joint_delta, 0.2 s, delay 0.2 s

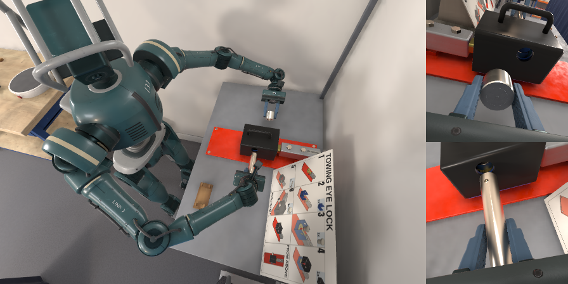R joints 68 19 -85 72 -71 54 -61, 500 62 93, -11 69 -71, 99 15 0, 27. L joints 47 56 -61 44 -33 88 -113, 489 384 89, 16 -91 -37, -99 -17 -1, 39. Torso joints 484. Base. Camera 547 -286 893, -27 45 -85, 91 41 -7

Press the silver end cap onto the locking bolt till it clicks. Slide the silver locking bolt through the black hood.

R500503501505501499501473 L416479557461621595444461 B500500500
